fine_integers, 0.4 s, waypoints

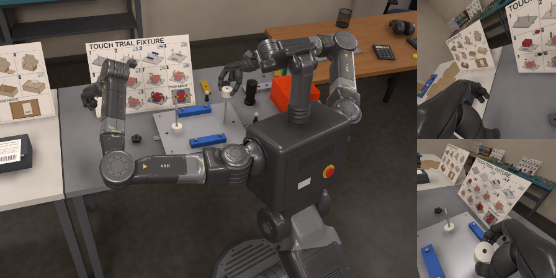R 442 -18 185, -11 40 -91, 97 26 0, 34, tips 15 19 124, 24 68 125, 6 69 125, -10 44 56, -22 42 51. L 523 450 212, 0 0 -100, -89 -45 0, 61, tips 15 -9 125, 24 -85 125, 6 -84 126, -10 -41 66, -22 -40 59. Base. Camera -594 756 1084, 62 -42 -67, -53 -85 4
44152,-1768,18470,-16951,-22072,-3635,3433,1455,1892,12439,2356,6787,12529,582,6864,12532,-977,4350,5556,-2211,4158,5099,52324,45029,21241,26778,-16415,-48,6059,1494,-883,12481,2374,-8468,12508,586,-8415,12566,-1003,-4068,6637,-2171,-3955,5913,0,0,0

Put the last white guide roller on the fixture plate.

44195,-1779,10401,-16956,-22063,-3646,1981,1551,3465,12142,2265,6109,12358,573,6167,12239,-987,4374,5541,-2173,4146,5145,52338,45027,21239,26775,-16417,-42,6024,1506,-818,12480,2371,-8473,12505,582,-8361,12566,-1004,-4068,6645,-2172,-3971,5913,11,-10,5
